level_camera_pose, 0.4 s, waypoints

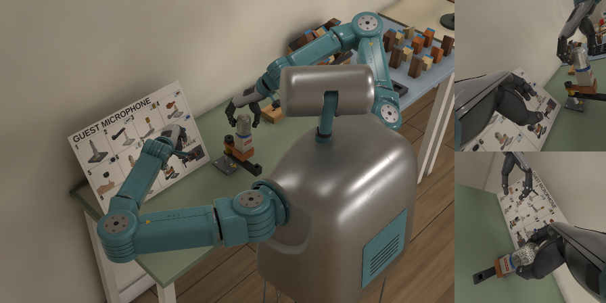R 50 1150 1375, 1 100 1, -98 1 20, 49, tips 15 15 124, 24 79 126, 6 79 126. L -137 1156 1269, 26 89 38, 11 36 -93, 37, tips 15 -20 125, 24 -73 125, 6 -73 125. Base. Camera 1379, 0 68 73, 100 0 0
R512788594501600501402501520049t500500500i500500500m500500500 L466789567526589538511536407037t500500500i500500500m500500500 B500500500

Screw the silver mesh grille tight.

R512788594501600501410501457049 Li500501500
